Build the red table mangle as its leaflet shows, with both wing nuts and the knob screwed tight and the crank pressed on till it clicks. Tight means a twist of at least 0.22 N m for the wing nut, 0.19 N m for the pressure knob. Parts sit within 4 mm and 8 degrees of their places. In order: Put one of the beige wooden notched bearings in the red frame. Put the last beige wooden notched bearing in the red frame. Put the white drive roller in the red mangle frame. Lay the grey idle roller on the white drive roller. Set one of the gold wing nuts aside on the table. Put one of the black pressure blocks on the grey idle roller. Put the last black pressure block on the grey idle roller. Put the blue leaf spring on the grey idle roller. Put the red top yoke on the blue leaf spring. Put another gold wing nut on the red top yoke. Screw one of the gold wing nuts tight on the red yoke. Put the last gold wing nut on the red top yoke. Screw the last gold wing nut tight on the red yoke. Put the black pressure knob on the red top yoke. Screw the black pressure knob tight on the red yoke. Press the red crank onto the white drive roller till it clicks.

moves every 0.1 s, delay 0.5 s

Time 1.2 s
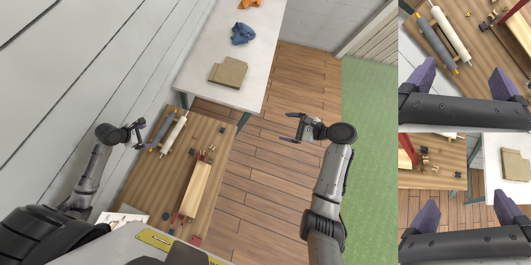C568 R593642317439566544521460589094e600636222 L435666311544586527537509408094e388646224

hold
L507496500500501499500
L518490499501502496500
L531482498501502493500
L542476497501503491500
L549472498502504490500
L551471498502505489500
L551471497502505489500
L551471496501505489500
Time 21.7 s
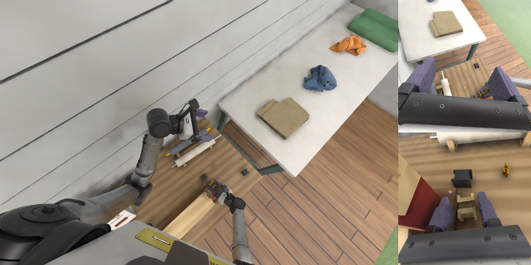C568 R523740257431539561566500575045e543658178 L509623307587547517519500402094e437657250

hold
R500500500500500500492
hold
R500500500500500500492
hold
R500500500500500500492
hold
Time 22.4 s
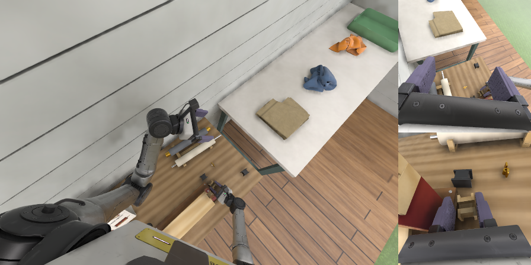C568 R523740257431539561566500575037e543658178 L509623308587547517519500402094e437657250

hold
hold
hold
R500500501
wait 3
R500489500
R501476501
R505467501
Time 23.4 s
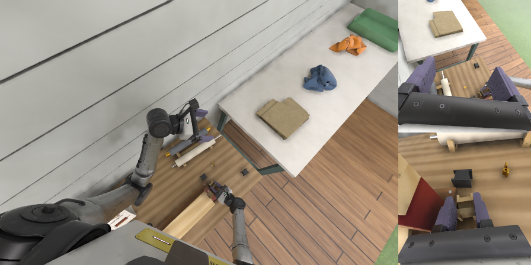C568 R523740257431539561566500575031e543658179 L509623307587547517519500402094e437657250

R510463502
R517458504
R522454506
R525451507
R526450507
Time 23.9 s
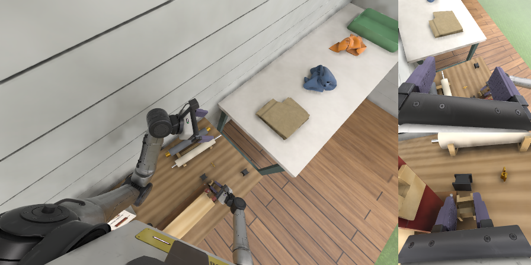C568 R523735258431540561566500575031e543658174 L509623308587547517519500402094e437657250

R526449507
R526449507
R526449507
R525449506
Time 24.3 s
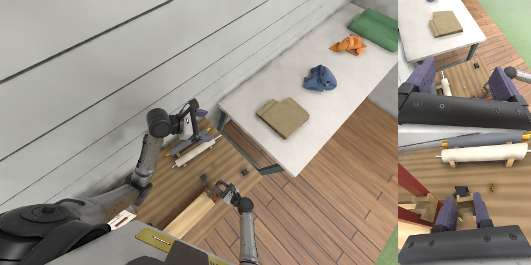C568 R529718259431540561566500575031e547655164 L509623307587547517519500402094e437657250

R523448505
R520448504
R512447501
R500449497
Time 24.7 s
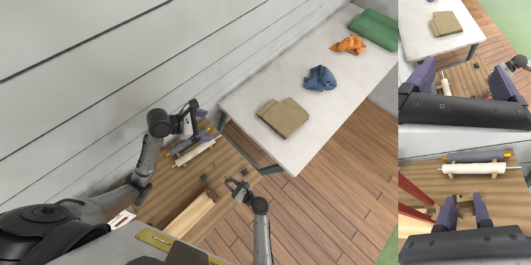C568 R540697262431540561566500575031e557653158 L509623307587547517519500402094e437657250

R478463490e492497489
R460479485e475498484
R450492483e466498482
R451498484e465496482
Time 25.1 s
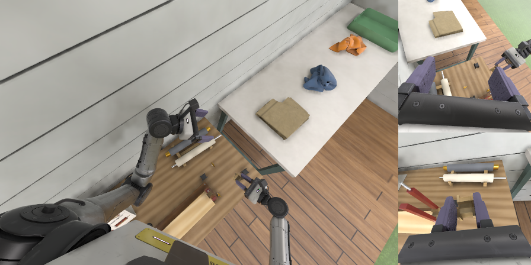C568 R549675264431540561566500575031e566650156 L509623307587547517519500402094e437657250

R460501487e471496486
R472501491e479496490
R486501495e489498495
hold
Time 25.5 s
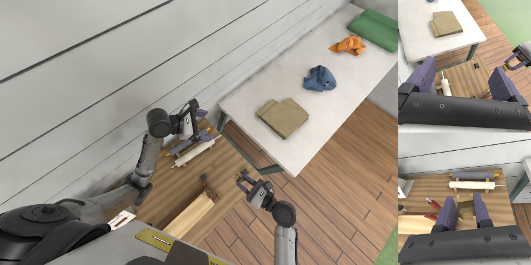C568 R542659261431539561566500575031e565649151 L509623308587547517519500402094e436657250

R500500500
hold
B499500499
B495502492
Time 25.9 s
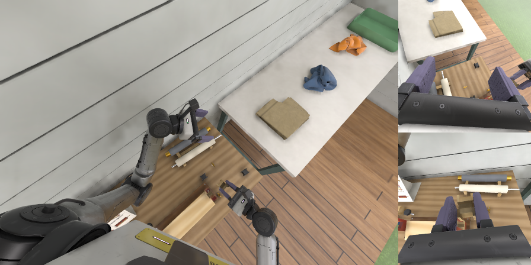C568 R525659255431539561567500575031e552647145 L509623307587547517519500402094e437657250

B489506479
B481511464
B473514450
B466516439
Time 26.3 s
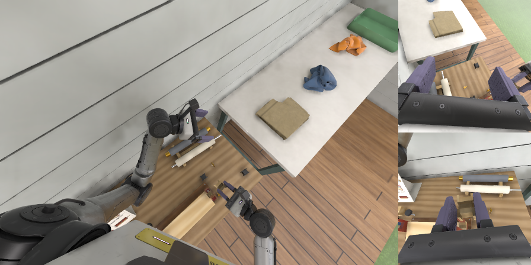C568 R524659254431539561566500575031e551647145 L509623308587547517519500402094e437657250

B461518431
B458517426
B456514424
B457511427
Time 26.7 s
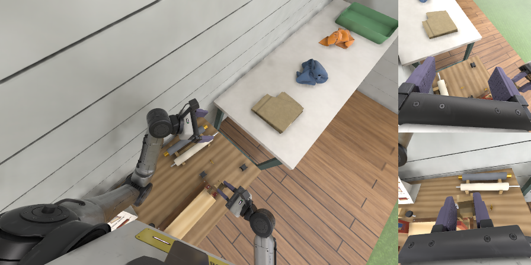C568 R524659255431539561566500575031e554647147 L509623308587547517519500402094e437657250

B459508432
B465505441
B472503453
B480502467
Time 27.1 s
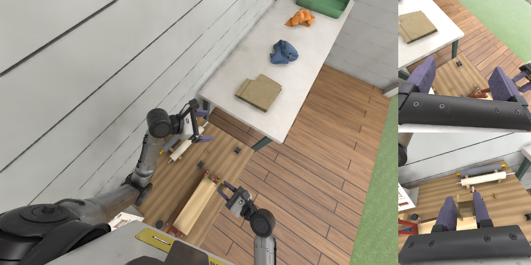C568 R524659254431539561566500575031e555647149 L509623308586547517519500402094e437657250

B489501482
hold
hold
hold
